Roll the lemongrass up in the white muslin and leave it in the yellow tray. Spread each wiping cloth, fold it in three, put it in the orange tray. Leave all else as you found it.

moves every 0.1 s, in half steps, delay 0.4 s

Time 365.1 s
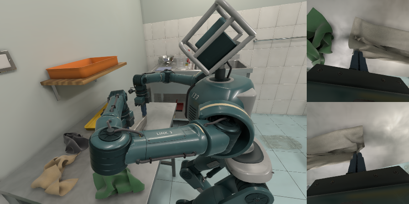C525 R473610437500600500536500593002e514570499 L456610384500600500536500593002e469555310

R487486506 L485486505
R487488506 L485486505
R487488506 L485486505
R489488506e503482501 L486488503
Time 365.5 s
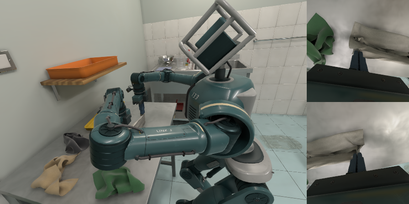C525 R470607438500600500535500594002e514568498 L453607385501600500535500594002e469553311

R489488506e502474499 L486488503
R491490505e502478499 L489488504
R491492505500500500500e502482499 L491490503
R493494504 L491492503
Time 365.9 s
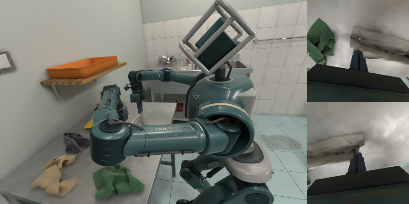C525 R468605439500600500535500594002e513566497 L450604386500600500535500594002e468553313

R495492504 L492494501
R495494504 L494494500
R497496503 L494494500
R499498503
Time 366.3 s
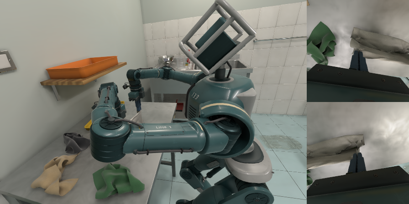C525 R466603440500600500536500593002e513562497 L447602387500600500535500594002e468552315

hold
hold
hold
hold
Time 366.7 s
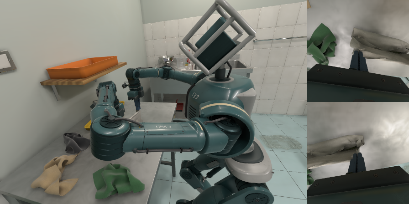C525 R465602441500600500536500593002e513562497 L446601387501600500535500594002e468551315

R498498501
R496496501 L498498501
R496496501 L496498501
R495494504 L494498502
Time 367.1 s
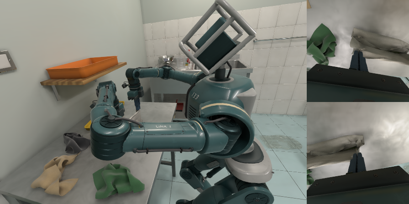C525 R465602441500600500536500593002e513562497 L446601387501600500535500594002e468551315

R495492504 L494496502
R494492502 L494496502
R492492503 L494496502
R492492503 L494496502
